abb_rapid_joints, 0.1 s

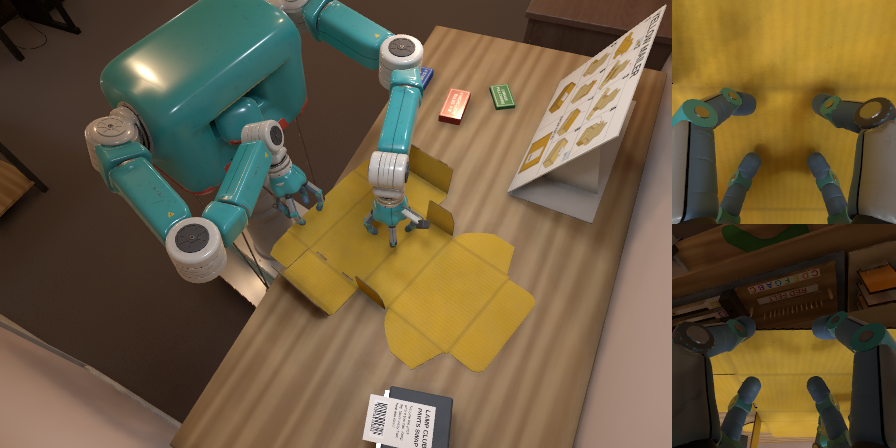R joints 84 30 -78 132 62 -99 75, 333 -60 30, 36 -2 -93, 70 67 26, 60, tips 0 -37 123, 37 0 123, 0 37 123, -37 0 123. L joints 88 21 -73 67 -95 88 16, 529 27 22, 1 0 -100, 68 -74 0, 60, tips 0 37 123, 36 0 123, 0 -37 123, -37 0 123. Torso joints 326. Base. Camera 890 -416 939, -43 34 -83, 75 66 -12
T_ROB_R: MoveAbsJ [84.4,29.8,-78.2,131.5,62.4,-99.4,75.3], vmax, fine, tool0;
T_ROB_R: g_MoveTo 60.5;
T_ROB_R: Set_thumb [0.0,-37.1,123.4];
T_ROB_R: Set_index [36.7,0.0,123.3];
T_ROB_R: Set_middle [0.0,36.7,123.2];
T_ROB_R: Set_ring [-37.1,0.0,123.0];
T_ROB_L: MoveAbsJ [88.2,20.8,-72.8,66.9,-95.1,87.6,15.6], vmax, fine, tool0;
T_ROB_L: g_MoveTo 59.8;
T_ROB_L: Set_thumb [0.0,36.5,123.0];
T_ROB_L: Set_index [36.4,0.0,123.2];
T_ROB_L: Set_middle [0.0,-36.6,122.8];
T_ROB_L: Set_ring [-36.9,0.0,123.0];
Set_torso [326.0];
Set_base [0.0,0.0,0.0];

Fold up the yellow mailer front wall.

T_ROB_R: MoveAbsJ [82.7,30.3,-80.5,132.1,58.9,-98.2,74.8], vmax, fine, tool0;
T_ROB_R: Set_thumb [0.0,-36.9,123.4];
T_ROB_R: Set_index [36.3,0.0,123.3];
T_ROB_R: Set_middle [0.0,36.4,123.2];
T_ROB_R: Set_ring [-37.8,0.0,123.6];
T_ROB_L: MoveAbsJ [87.3,20.2,-73.4,66.2,-95.7,86.6,15.5], vmax, fine, tool0;
T_ROB_L: g_MoveTo 60.0;
T_ROB_L: Set_thumb [0.0,36.6,122.9];
T_ROB_L: Set_index [36.5,0.0,123.1];
T_ROB_L: Set_middle [0.0,-36.3,122.7];
T_ROB_L: Set_ring [-36.5,0.0,123.0];
Set_base [0.1,0.0,0.0];
